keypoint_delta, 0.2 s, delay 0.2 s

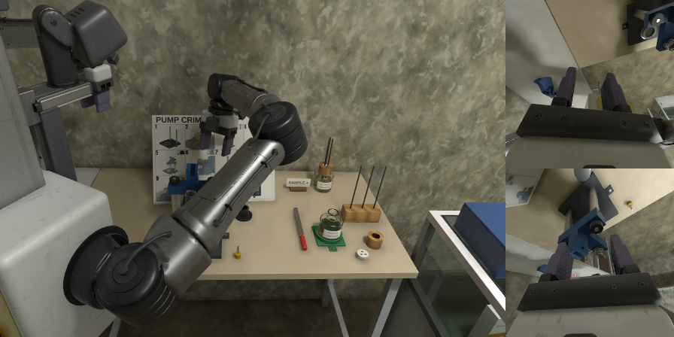R -80 496 912, -11 97 -22, 90 1 -44, 60. L -387 365 877, 0 100 0, 90 0 -44, 42. Base. Camera 763, 3 52 85, 100 -6 0

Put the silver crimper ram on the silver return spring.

R524606555480483457479482457 L499500500501499500501499500 B500500500
